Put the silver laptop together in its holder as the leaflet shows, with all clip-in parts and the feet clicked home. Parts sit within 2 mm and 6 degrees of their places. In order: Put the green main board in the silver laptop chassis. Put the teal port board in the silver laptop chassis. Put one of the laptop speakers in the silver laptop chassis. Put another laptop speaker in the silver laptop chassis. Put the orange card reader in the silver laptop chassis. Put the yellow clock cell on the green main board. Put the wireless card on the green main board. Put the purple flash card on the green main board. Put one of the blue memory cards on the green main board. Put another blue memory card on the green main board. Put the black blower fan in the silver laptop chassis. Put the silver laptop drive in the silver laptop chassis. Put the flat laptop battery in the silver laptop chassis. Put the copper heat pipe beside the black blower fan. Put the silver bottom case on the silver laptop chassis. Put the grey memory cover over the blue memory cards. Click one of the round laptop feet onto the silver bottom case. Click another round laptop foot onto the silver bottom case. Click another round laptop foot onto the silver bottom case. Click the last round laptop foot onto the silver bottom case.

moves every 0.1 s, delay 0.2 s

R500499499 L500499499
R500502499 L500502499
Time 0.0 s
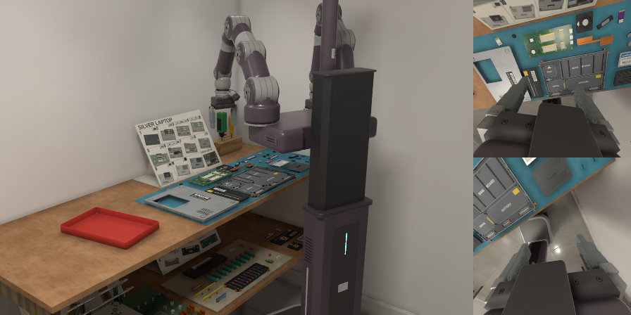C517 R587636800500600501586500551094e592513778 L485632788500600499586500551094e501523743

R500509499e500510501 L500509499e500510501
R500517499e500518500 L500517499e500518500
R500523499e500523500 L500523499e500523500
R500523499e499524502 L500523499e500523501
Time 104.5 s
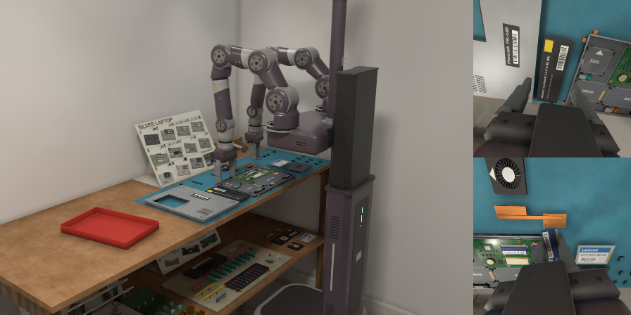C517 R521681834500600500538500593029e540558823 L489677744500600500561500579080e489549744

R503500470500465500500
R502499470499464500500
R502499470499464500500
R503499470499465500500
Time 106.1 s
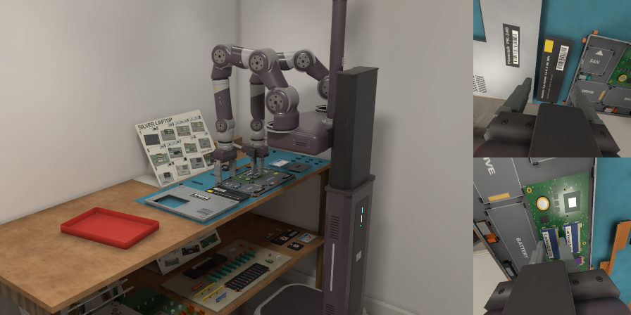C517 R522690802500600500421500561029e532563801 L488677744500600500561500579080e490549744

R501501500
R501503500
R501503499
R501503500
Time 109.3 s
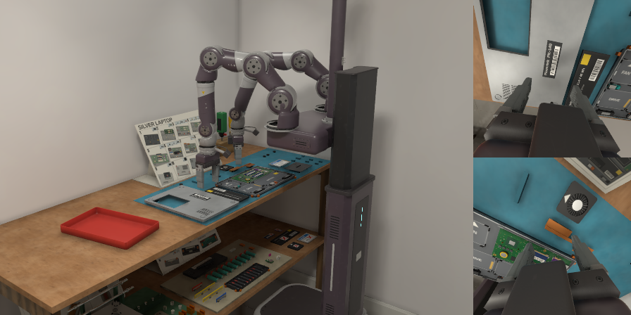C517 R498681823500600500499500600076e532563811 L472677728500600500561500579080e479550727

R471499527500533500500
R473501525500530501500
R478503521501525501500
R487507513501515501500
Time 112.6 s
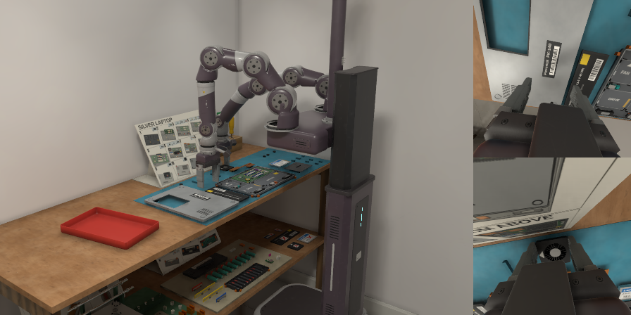C517 R481694840500600500561500579063e528590820 L472677728500600500561500579080e479550727

R503471487500509500500
R507469475500519500500
R510478463500527500500
R512489455499532499500
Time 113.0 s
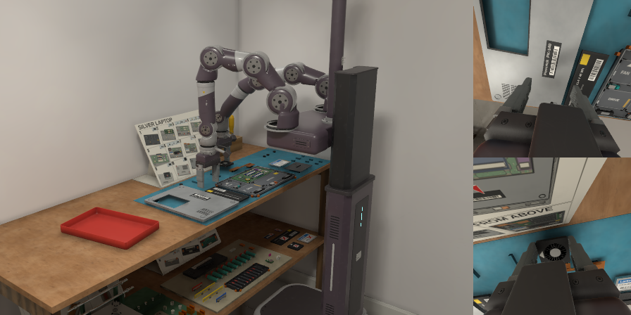C517 R481687838500600500565500576063e528582818 L472677729500600500561500579080e479550727

R513497452499534499500
R512498451500535500500
R512499451500536500500
R513499451500536500500 L501499500
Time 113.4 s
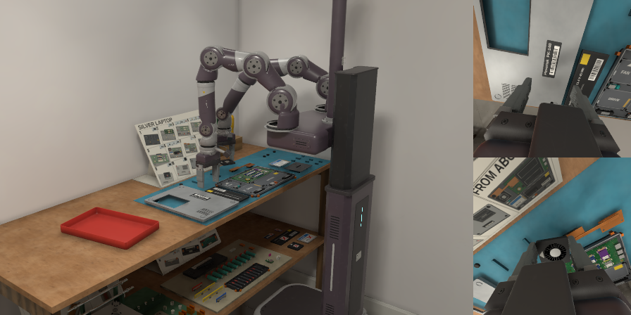C517 R485681821500600500591500542063e528570809 L472677728500600500561500579080e479550727

R513499452500535500500
R512499452500535500500
R512500452499535500500
R511501454499534500500
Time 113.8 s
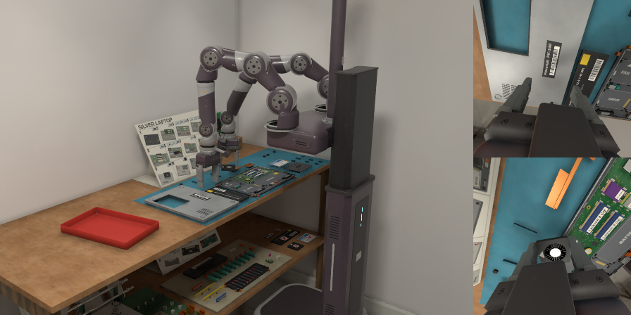C517 R489681801500600501600500493063e528566796 L472677728500600500561500579080e479550727

R511505461500528500500
R508510470500522500500
R505514483499513500500
R502514493
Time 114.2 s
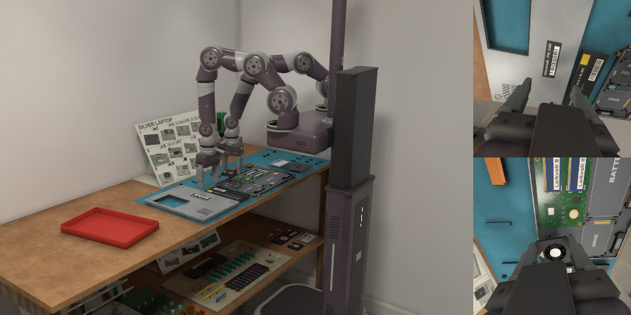C517 R494682782500600501586500448063e529565784 L472677728500600500561500579080e479550727

R501511499
R501508500
hold
hold
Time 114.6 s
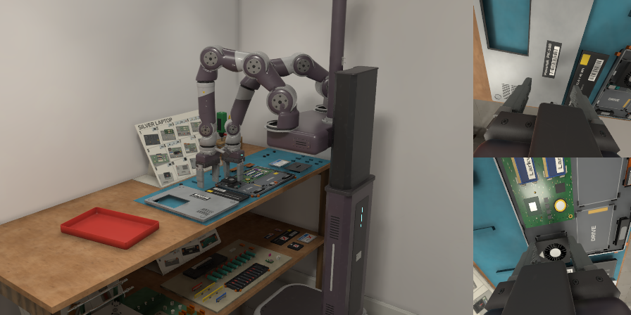C517 R495688777500600500579499439063e528569781 L472677729500600500561500579080e479550727

hold
hold
R502503501
R502505501500499500500
R502505500
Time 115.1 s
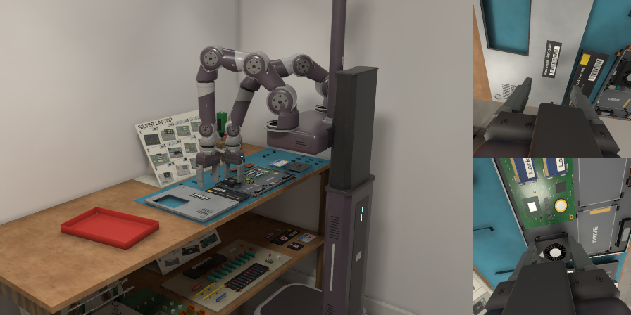C517 R495689777500600500579500439063e527570781 L472677728500600500561500579080e479550727

R501503500
R501502500
R501503500
R502503500
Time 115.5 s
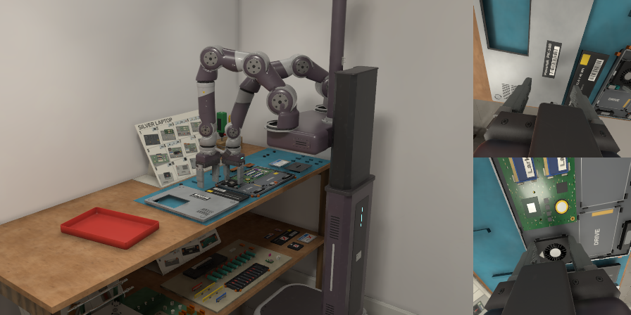C517 R495691777500600500580499440063e527572781 L472677728500600500561500579080e479550727

R502503500
R502502500500500500500
hold
hold
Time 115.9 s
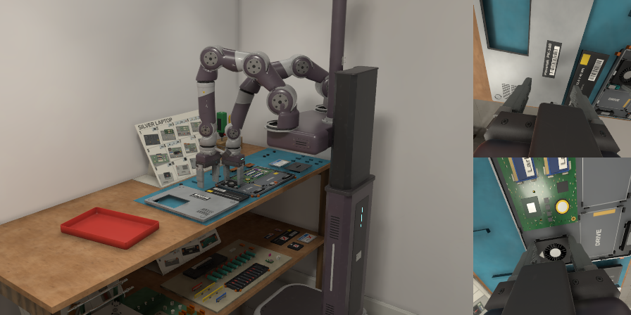C517 R495692777500600500580500440063e527573781 L472677728500600500561500579080e479550727

R502501500
R502500500500500499510
R502500500500500499506
hold
hold
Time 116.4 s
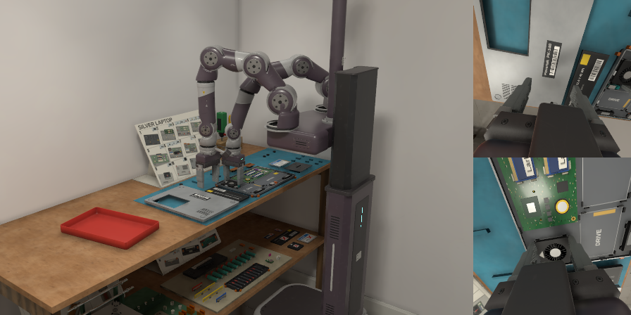C517 R495692777500600500580500439063e527573781 L472677728500600500561500579080e479550727

R502498500
R502491500
R502482502
R510475513
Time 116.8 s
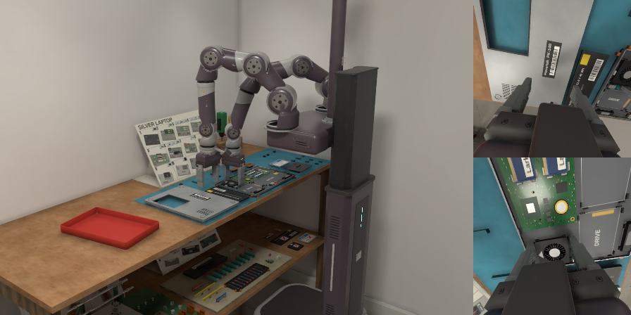C517 R495692777500600500580500440069e527573781 L472677728500600500561500579080e479550727

R521474525500500500513
R530483536
R536492543
R539498546
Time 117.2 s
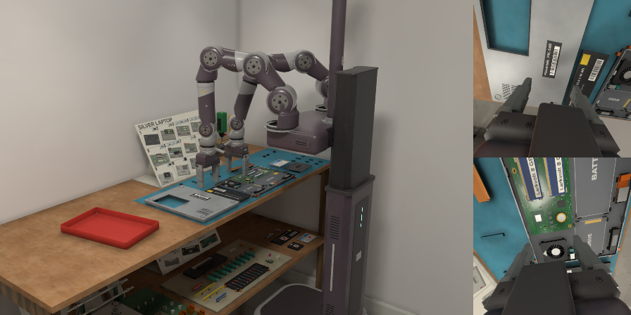C517 R500682784500600500580500440082e530563784 L472677728500600500561500579080e479550727

R539499547500500500500
R538500546
R539500546
R539500547
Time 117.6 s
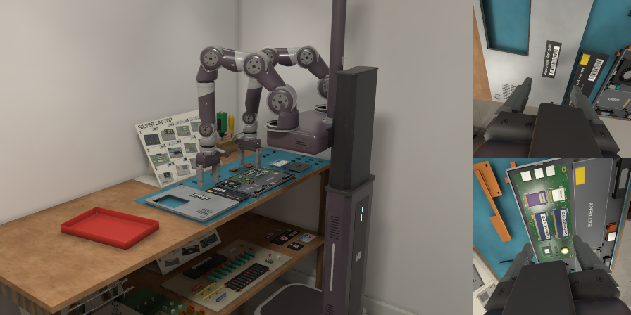C517 R515681803499600500580500440082e534558798 L472677728500600500561500579080e479550727

R539499547500501499500
R538499547
R537500547
R538500547500500500500e532501539
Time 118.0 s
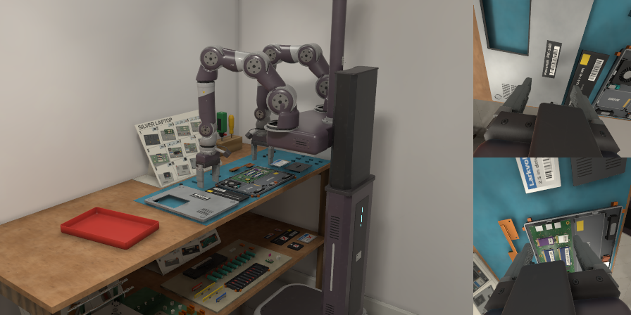C517 R531681823500600500579500439082e541556815 L472677728500600500561500579080e479550727

R537499546e537502534 Le501500500
R533499542e534502529
R528500536e527503525
R518505523e516506517
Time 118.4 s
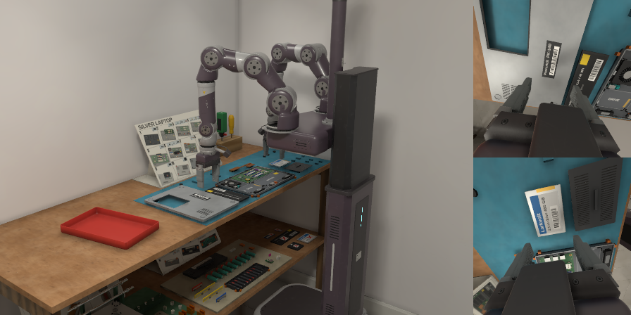C517 R546682842500600500579500439082e553556832 L472677729500600500561500579080e479550727

R509508512e508509509 Le499501500
R504506505
hold
hold
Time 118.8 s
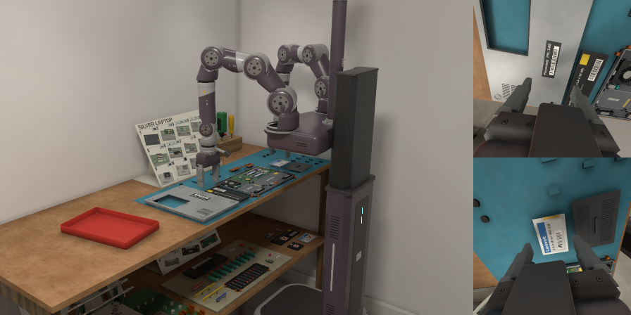C517 R552684851500600500579500439082e561558839 L472677729500600500561500579080e479550727

hold
R500505500500500501497
R500512499500500501497
R501516499500500500500
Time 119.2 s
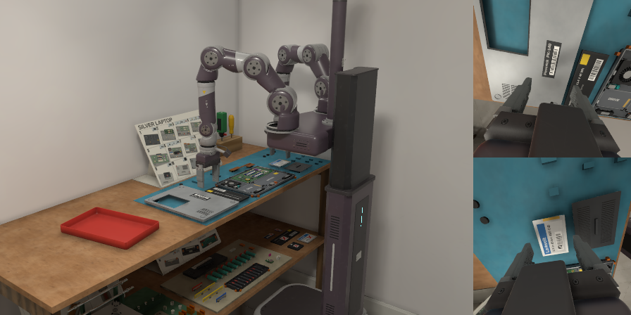C517 R552684851500600500579500439081e561559839 L472677729500600500561500579080e479550727

R501517499
R501514500
R501510500
hold
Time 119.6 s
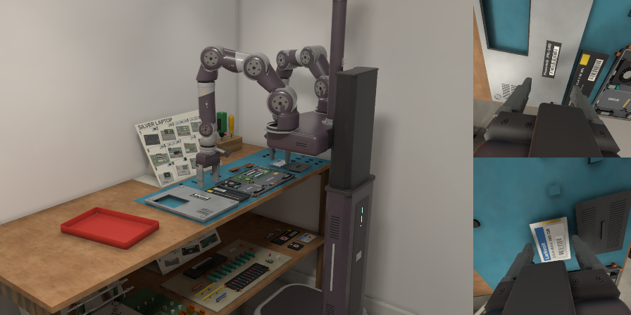C517 R552691850500600500579500439079e560564841 L472677729500600500561500579080e479550727

R501501499
hold
hold
R500499500500500500460
R500499500500500500460
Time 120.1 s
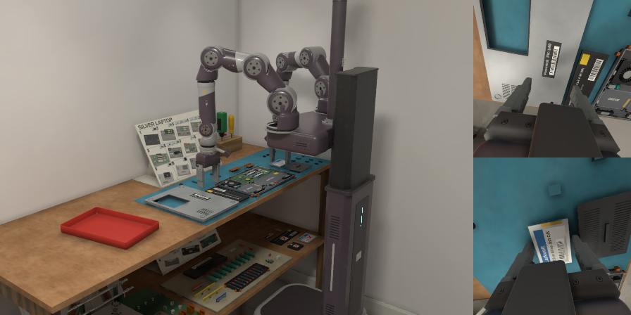C517 R552693851500600500579500439079e559567842 L472677729500600500561500579080e479550727

R501499500500500500460
R501499499500500500490
R501498499500500500490
R500489500500500500490e506492492 Le499500500
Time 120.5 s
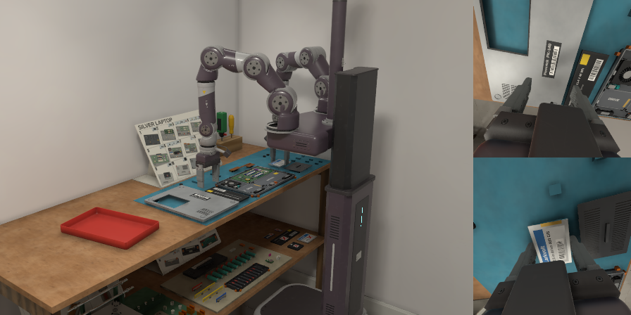C517 R552693851500600500579500439069e559567842 L472677729500600500561500579080e479550727

R499479497e506482489
R494473484
R487473468
R480482454500500500500e482483463
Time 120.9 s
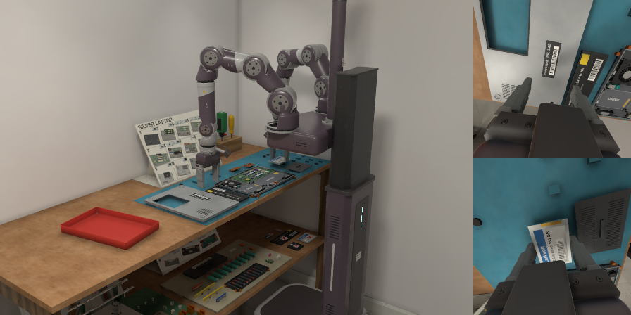C517 R552687850500600500579500439069e561563839 L472677729500600500561500579080e479550727

R476491445e482492454 Le501500500
R475498441e482499450 Le499500500
R475499442e480500452
R475499442e479501453
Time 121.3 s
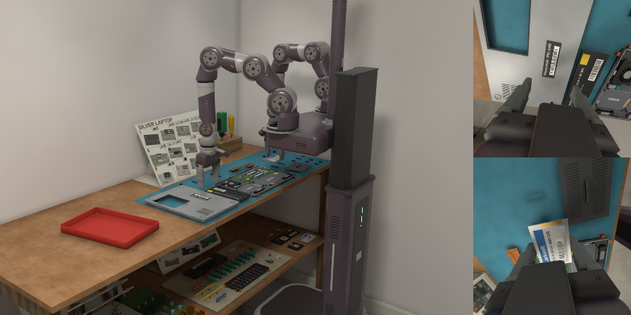C517 R543681830500600500579500439069e554556825 L472677729500600500561500579080e479550727

R475499443500500500500e482501452
R474499443e488502450 Le499500500
R473499443e491503451
R474499442e492504454 Le499500500
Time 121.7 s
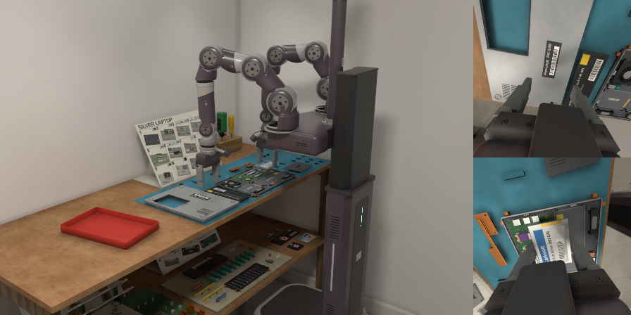C517 R533682806500600500579500439069e545556805 L472677729500600500561500579080e478550727

R474499441
R475500442
R476501445
R480505453
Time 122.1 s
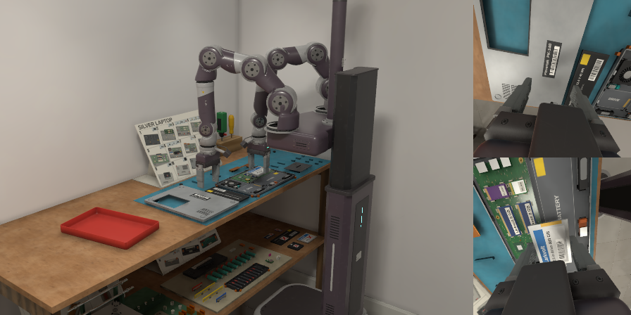C517 R522681782500600501579500439069e542557786 L472677728500600500561500579080e478550727

R485510465
R492514480
R497515492
R501512498
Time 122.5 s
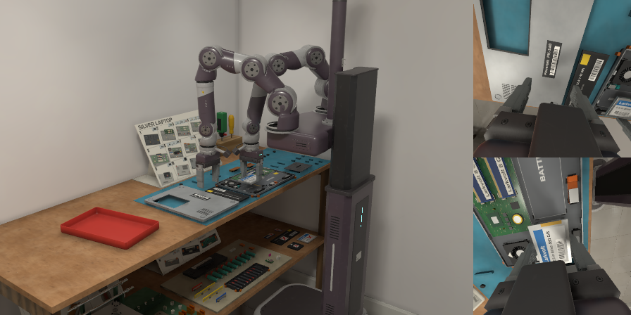C517 R514684764500600500579500439069e539562772 L472677728500600500561500579080e478550727

R501508500
hold
R501501500
hold
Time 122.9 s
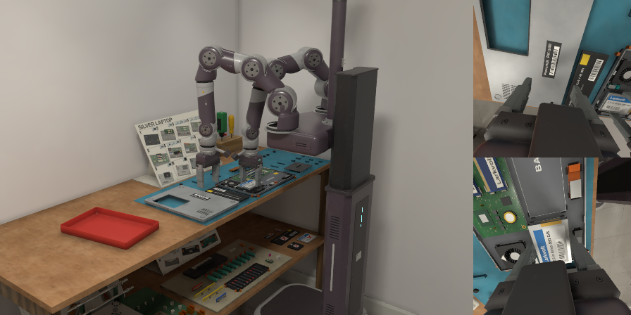C517 R513689763500600500579500439069e538567771 L472677728500600500561500579080e478549728

hold
R501502501
R501505501
R501505500
R501503500
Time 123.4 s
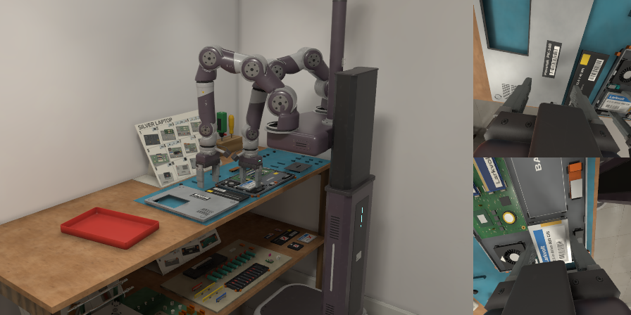C517 R513690764500600500579500439069e537567771 L472677728500600500561500579080e478550727

R501503500
R501503500
R501504500
R502506501501500500500
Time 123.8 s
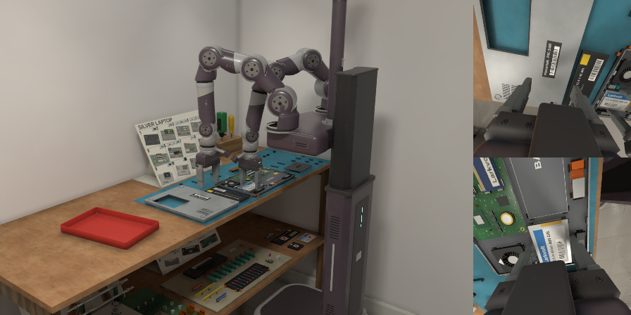C517 R513692763500600499579500439069e537569771 L472677728500600500561500579080e478550727

R502508501
R502510501
hold
R502510501
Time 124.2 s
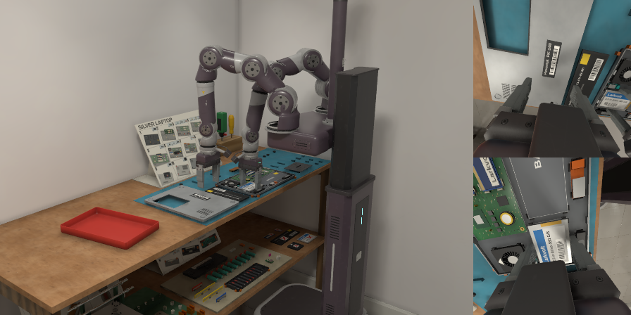C517 R513692763500600500579500439069e537570771 L472677728500600500561500579080e478550727

hold
hold
R502504501
R502501501500500500510
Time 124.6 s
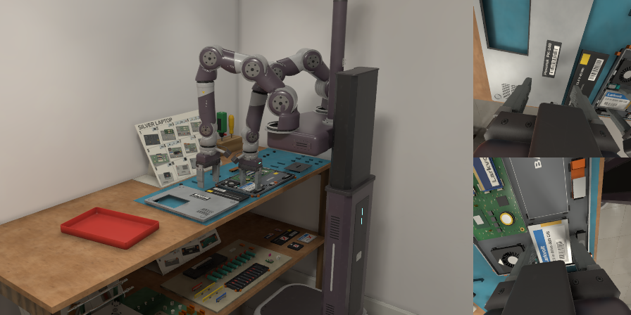C517 R513692764500600500579500439069e537570770 L472677728500600500561500579080e478550727

R502500501500500500506
R503500500
hold
R502498500 L502499500
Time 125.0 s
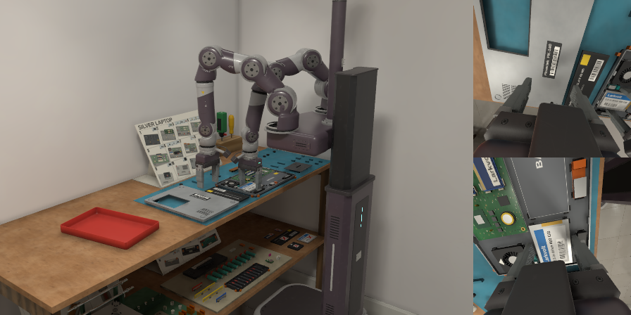C517 R513692764500600500579500439075e537570771 L471677728500600500561500579080e478550727

R502490500
R501479502 L502500501
R505468512 L508501505
R510463525500500500460 L515502512
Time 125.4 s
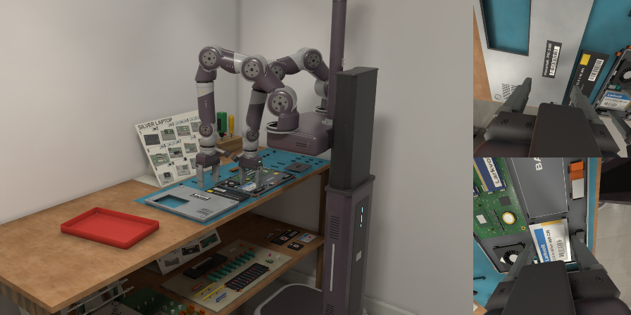C517 R513690764500600500579500439075e537568771 L472677728500600500561500579080e478550727

R516472542500500500460 L527505522
R521486555500500499460 L535508530
R522495561500500499483 L536510530
R523498562 L532510526
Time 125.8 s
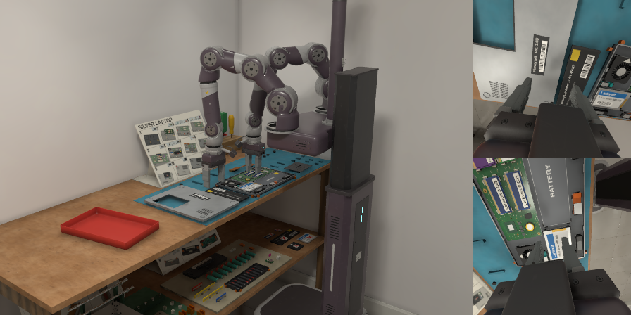C517 R518677776499600500579500439035e542556778 L479679735500600500561501579080e479551733

R523500561 L520510516501499499500
R523500559 L510510507
R523500559 L503507501501500500500
R522499561
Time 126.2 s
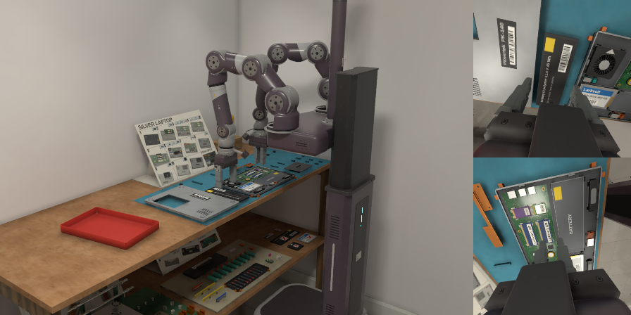C517 R526677802500600499579500439021e544553796 L489683744500600499561501579080e484555747

R522499562
R522500561500500500500
R523500561
R522500562
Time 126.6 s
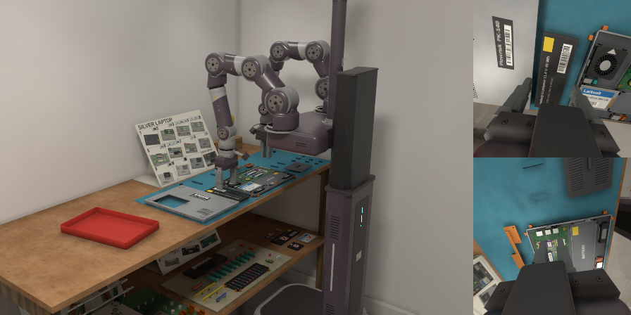C517 R535677827500600499579500439021e550552815 L490685744500600500561500579080e483558748

R522500562
R522500561
R521500555
R518499548
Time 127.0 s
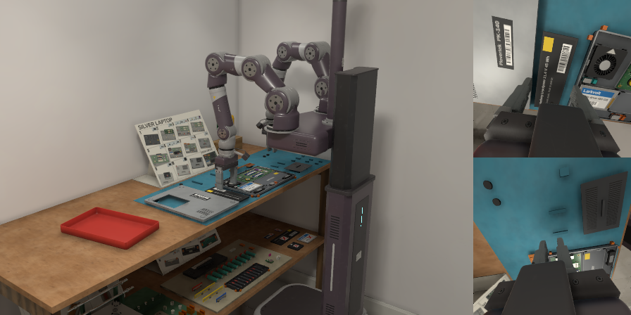C517 R543677852500600499579499439021e559554832 L490685744500600500561500579080e483558748

R513499535
R508499522
R505500510
R502499504
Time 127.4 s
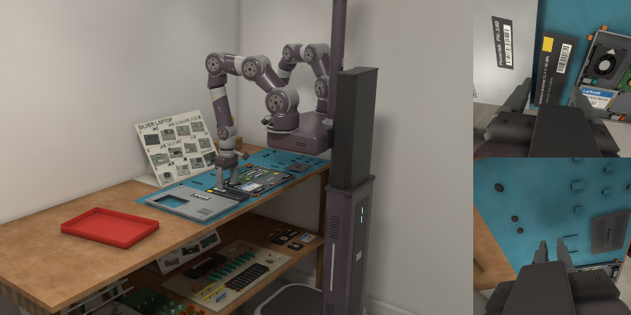C517 R550677870500600499579499439021e566557842 L490685744500600500561500579080e483558748

hold
hold
hold
hold
R500499498
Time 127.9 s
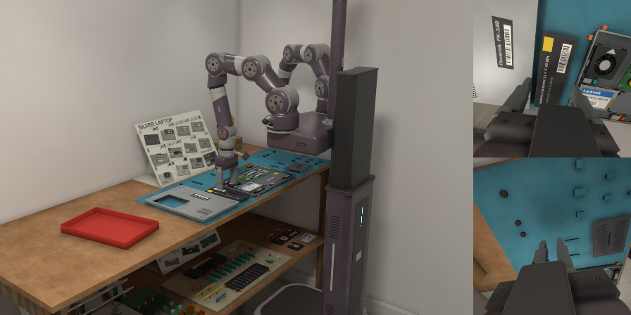C517 R550677872500600500579500439021e567558843 L490685744500600500561500579080e483558748

L500500499
hold
hold
Le504499496
hold
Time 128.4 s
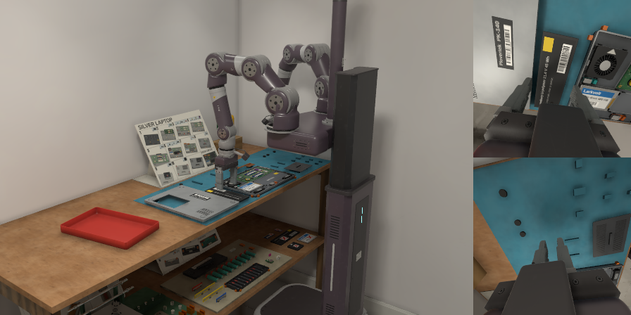C517 R550677871500600500579500439021e567558843 L490685744500600500561500579080e483558748

L501504500500500500494
L502513501
R500500499 L502518501
L502517500
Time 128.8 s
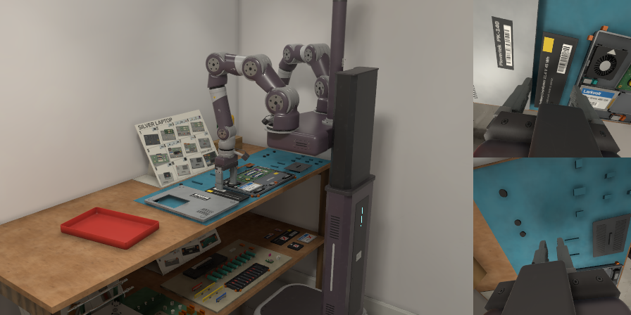C517 R550677871500600500579500439021e567558843 L490685744500600500561500579074e483558748

L501511499
L499505498
L498500497
L499499498
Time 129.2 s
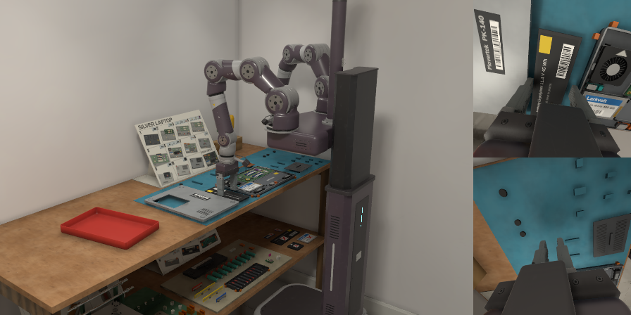C517 R550677871500600500579500439021e567558843 L490692744500600500561500579074e482565749

L500500499
L501503500
L501504499
hold
